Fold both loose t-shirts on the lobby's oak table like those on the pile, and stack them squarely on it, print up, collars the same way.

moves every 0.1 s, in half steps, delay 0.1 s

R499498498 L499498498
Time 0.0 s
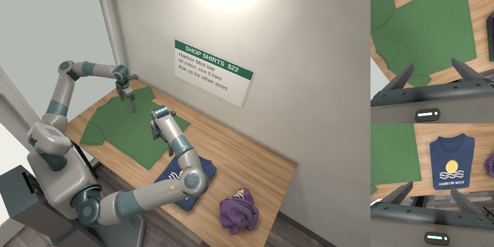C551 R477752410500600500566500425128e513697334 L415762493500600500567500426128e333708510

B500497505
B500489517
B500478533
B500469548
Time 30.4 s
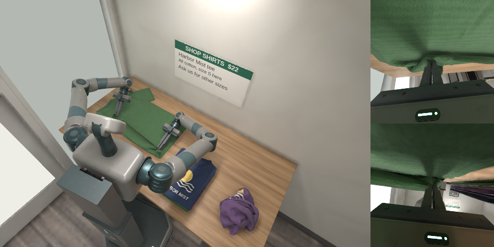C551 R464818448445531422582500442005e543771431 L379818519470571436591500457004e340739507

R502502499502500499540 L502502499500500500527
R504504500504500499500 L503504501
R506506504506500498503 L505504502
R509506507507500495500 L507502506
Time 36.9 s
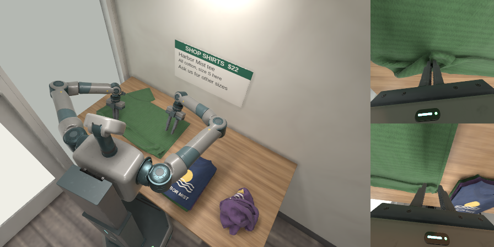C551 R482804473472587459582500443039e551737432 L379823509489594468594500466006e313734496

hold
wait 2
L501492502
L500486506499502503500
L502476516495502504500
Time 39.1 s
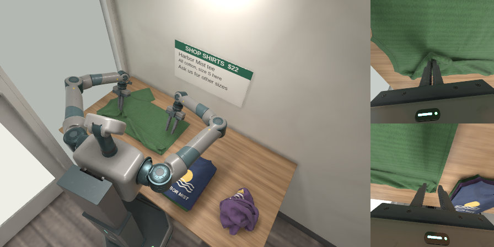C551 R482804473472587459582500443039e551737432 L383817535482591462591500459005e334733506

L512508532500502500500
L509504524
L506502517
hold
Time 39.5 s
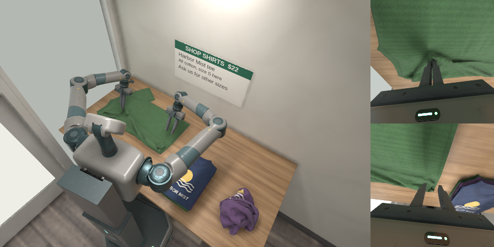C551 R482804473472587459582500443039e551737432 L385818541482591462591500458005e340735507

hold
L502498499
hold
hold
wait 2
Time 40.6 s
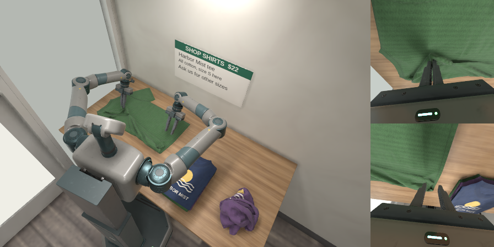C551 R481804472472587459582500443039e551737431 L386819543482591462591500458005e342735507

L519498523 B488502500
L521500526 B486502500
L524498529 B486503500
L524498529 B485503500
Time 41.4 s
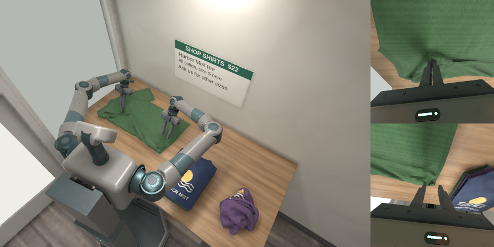C551 R474804462472587459582500443039e544737421 L385819542482590461591500458005e348738500

L517498522 B490502500
L515498516 B492501500
L509498512 B495501500
L507498506
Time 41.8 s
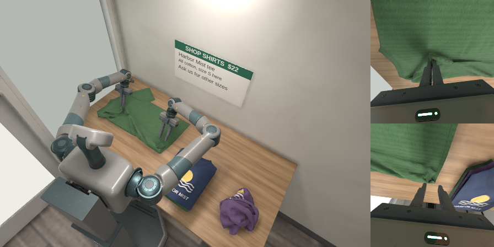C551 R471804458472587459582500443039e541737418 L385819542482591462591500458005e353739497

hold
L502498499
hold
hold
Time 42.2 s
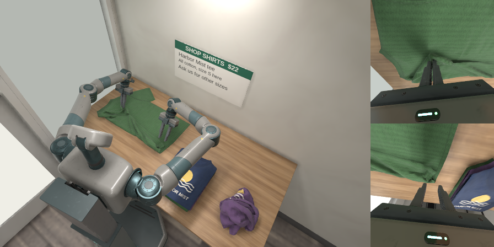C551 R471804458472587459582500443039e541737417 L386819543482591462591500458005e355739496

hold
hold
hold
hold
hold
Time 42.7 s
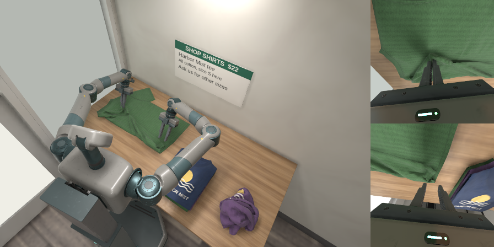C551 R471804458472587459582500443039e541737417 L386819543482591462591500458005e355739496

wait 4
R501498497500502500500
R501500497502504499500
R501500497502508499500
R499502496504510499500
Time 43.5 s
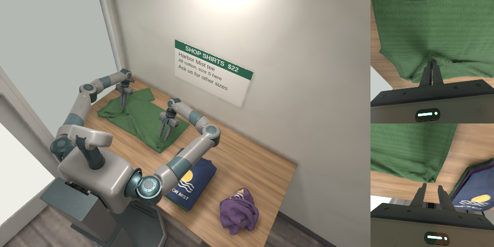C551 R471804458471587459582500442039e541737417 L386819543482591462591500458005e355739496

R499504498505514496500
R499504498505518496500
R499506498507522495500
R499506498507526495500
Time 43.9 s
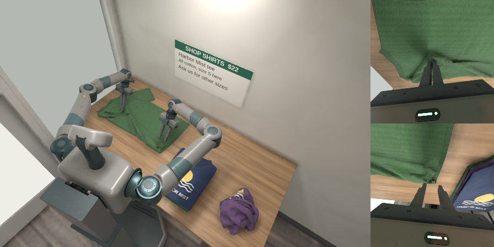C551 R471805458470588463577500437039e543736415 L386819543482591462591500458005e355739496

R499508496508530493500
R499510498508532493500
R499510498507536491500
R499512498507538491500
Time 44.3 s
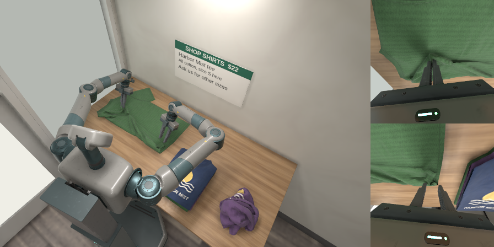C551 R471806458468590471567500425039e546736412 L386819543482591462591500458005e355739496

R499512498507540489500
R499512496507540489500
R499512496508542486500e513486484
R499512496508544486500e510482488
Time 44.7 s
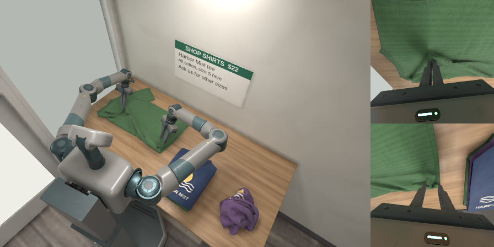C551 R471808458469593482549499413039e549735408 L386819543482591462591500458005e355739496

R499512498506544487500e504482494
R497512499505544485500
R499514498503546486500
R497514499503546486500
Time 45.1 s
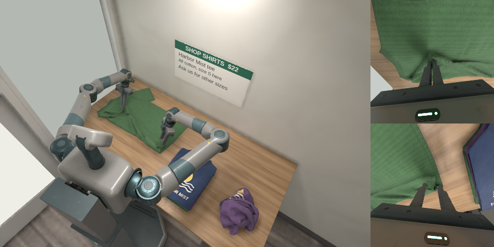C551 R471811458473596492527500404039e551731407 L386819543482591462591500458005e355739496

R499514498503546484500
R497514499501544485497
R497512499501544485500
R499514496499544485500
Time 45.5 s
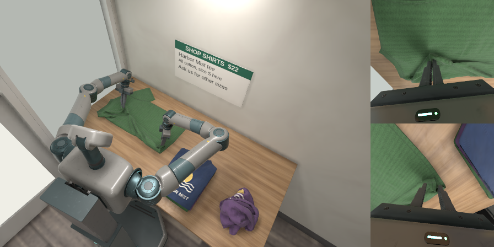C551 R470813458479598499505500400038e550729408 L386819543482591462591500458005e355739496

R499512498499542485500e479486523
R499512498497540486500
R499510498498538488500
R499510498498536488500
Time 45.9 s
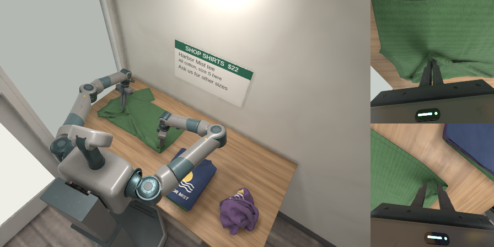C551 R470815458487599502481500402036e547727411 L386819543482591462591500458005e355739496

R499510496496532489500
R499510498496530491500
R499508498496528491500
R499506498497524493500
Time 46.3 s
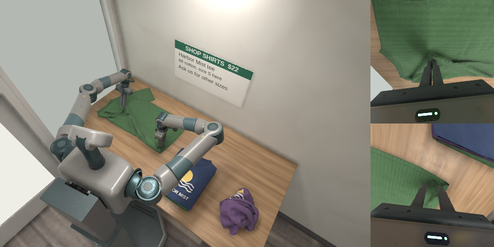C551 R470817458495600502460500408036e543726414 L386819543482591462591500458005e355739496

R501506497497520493500
R501504497498516494500
R499502498499512496500
R499500498499510498500
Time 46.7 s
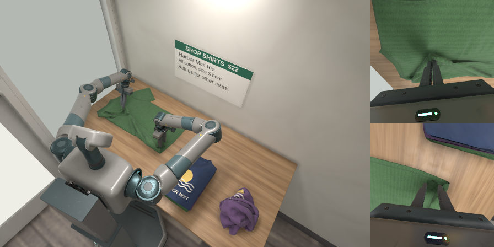C551 R470819458499600501449500414036e541726417 L386819543482591462591500458005e355739496

hold
R500500496
hold
hold
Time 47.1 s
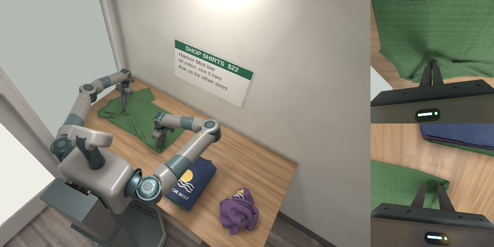C551 R470819458500600500446500416036e540726418 L386819543482591462591500458005e355740496

hold
R502504499
R502510499
R504520499
R504526499
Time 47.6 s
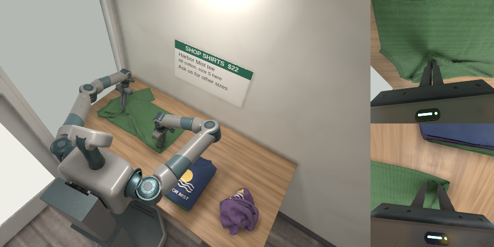C551 R470820458500600500446500416036e540727418 L386819543482591462591500458005e355740496

R504532500
R504532500
R504528499
R502522499
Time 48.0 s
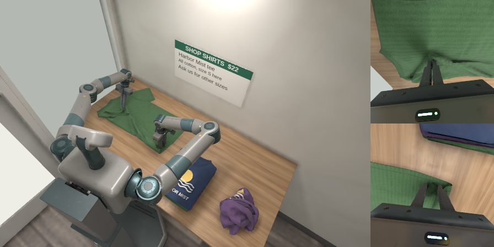C551 R471825459500600500446500416036e540730418 L386819543482591462591500458005e355740496

hold
hold
R501500497
R501500497500500500494
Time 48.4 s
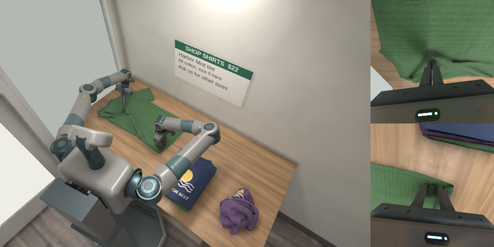C551 R471827459500600500446500416036e540732418 L386819543482591462591500458005e355739496

hold
hold
hold
R501498497500500500497
